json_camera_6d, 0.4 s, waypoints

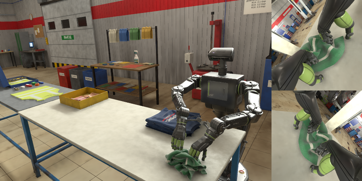R 277 354 1233, -1 96 27, -36 25 -90, 45, tips 15 17 125, 21 77 125, 4 77 125, -12 77 122, -28 79 109. L 348 384 1121, 4 98 19, 98 -7 19, 45, tips 14 -17 124, 20 -77 125, 4 -77 125, -13 -77 121, -27 -80 109. Base. Camera 729, -6 -96 -29
{"right": {"position": [0.277, 0.354, 1.233], "rotation": [0.933, 0.104, -0.345, -0.361, 0.245, -0.900], "gripper": 0.045, "thumb": [0.015, 0.017, 0.125], "index": [0.021, 0.077, 0.125], "middle": [0.004, 0.077, 0.125], "ring": [-0.012, 0.077, 0.122], "little": [-0.028, 0.079, 0.109]}, "left": {"position": [0.348, 0.384, 1.121], "rotation": [-0.204, -0.180, 0.962, 0.978, -0.075, 0.194], "gripper": 0.045, "thumb": [0.014, -0.017, 0.124], "index": [0.020, -0.077, 0.125], "middle": [0.004, -0.077, 0.125], "ring": [-0.013, -0.077, 0.121], "little": [-0.027, -0.080, 0.109]}, "base": [0.000, 0.000, 0.000]}

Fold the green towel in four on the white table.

{"right": {"position": [0.277, 0.360, 1.235], "rotation": [0.933, 0.104, -0.345, -0.360, 0.247, -0.900], "gripper": 0.042, "thumb": [0.015, 0.019, 0.124], "index": [0.021, 0.074, 0.125], "middle": [0.004, 0.074, 0.125], "ring": [-0.012, 0.074, 0.122], "little": [-0.028, 0.076, 0.109]}, "left": {"position": [0.349, 0.388, 1.122], "rotation": [-0.205, -0.182, 0.962, 0.978, -0.083, 0.192], "gripper": 0.043, "thumb": [0.016, -0.019, 0.124], "index": [0.021, -0.074, 0.126], "middle": [0.004, -0.075, 0.125], "ring": [-0.012, -0.074, 0.121], "little": [-0.027, -0.077, 0.109]}, "base": [0.000, 0.000, 0.001]}
